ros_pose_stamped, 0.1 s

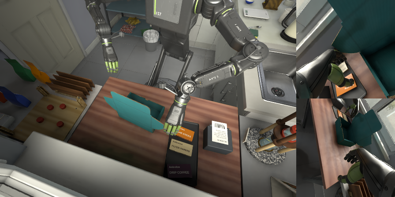R 405 -194 133, 15 -9 -98, 53 84 1, 58, tips 15 10 125, 21 83 125, 4 83 125, -12 84 122, -28 86 110. L 555 288 108, 0 0 -100, -99 -12 0, 69, tips 15 -4 124, 21 -89 125, 4 -89 125, -13 -89 122, -28 -91 109. Base. Camera 851 352 770, -47 -30 -83, -53 85 -1
right_pose: {position: {x: 0.4054, y: -0.1944, z: 0.1332}, orientation: {x: 0.278, y: 0.957, z: -0.021, w: 0.085}}
right_gripper: {position: 0.0577}
right_thumb: {thumb_x: 0.0152, thumb_y: 0.0104, thumb_z: 0.1248}
right_index: {index_x: 0.0207, index_y: 0.0831, index_z: 0.1255}
right_middle: {middle_x: 0.0039, middle_y: 0.0831, middle_z: 0.1253}
right_ring: {ring_x: -0.0124, ring_y: 0.0838, ring_z: 0.1217}
right_little: {little_x: -0.0276, little_y: 0.0857, little_z: 0.1096}
left_pose: {position: {x: 0.5551, y: 0.2882, z: 0.1078}, orientation: {x: -0.749, y: 0.662, z: -0.001, w: 0.000}}
left_gripper: {position: 0.0694}
left_thumb: {thumb_x: 0.0153, thumb_y: -0.0043, thumb_z: 0.1241}
left_index: {index_x: 0.0208, index_y: -0.0886, index_z: 0.1254}
left_middle: {middle_x: 0.0042, middle_y: -0.0887, middle_z: 0.1255}
left_ring: {ring_x: -0.0128, ring_y: -0.0891, ring_z: 0.1219}
left_little: {little_x: -0.0275, little_y: -0.0910, little_z: 0.1086}
base: {forward: 0.0000, left: 0.0000, turn_left: 0.000}

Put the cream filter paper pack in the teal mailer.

right_pose: {position: {x: 0.4049, y: -0.1951, z: 0.1333}, orientation: {x: 0.278, y: 0.957, z: -0.021, w: 0.085}}
right_gripper: {position: 0.0580}
right_thumb: {thumb_x: 0.0158, thumb_y: 0.0106, thumb_z: 0.1249}
right_index: {index_x: 0.0206, index_y: 0.0829, index_z: 0.1256}
right_middle: {middle_x: 0.0039, middle_y: 0.0832, middle_z: 0.1252}
right_ring: {ring_x: -0.0124, ring_y: 0.0835, ring_z: 0.1218}
right_little: {little_x: -0.0274, little_y: 0.0853, little_z: 0.1094}
left_pose: {position: {x: 0.5545, y: 0.2875, z: 0.1082}, orientation: {x: -0.749, y: 0.662, z: -0.001, w: 0.000}}
left_gripper: {position: 0.0691}
left_thumb: {thumb_x: 0.0152, thumb_y: -0.0043, thumb_z: 0.1241}
left_index: {index_x: 0.0207, index_y: -0.0883, index_z: 0.1255}
left_middle: {middle_x: 0.0042, middle_y: -0.0889, middle_z: 0.1255}
left_ring: {ring_x: -0.0127, ring_y: -0.0893, ring_z: 0.1219}
left_little: {little_x: -0.0278, little_y: -0.0905, little_z: 0.1085}
base: {forward: 0.0016, left: 0.0016, turn_left: 0.001}
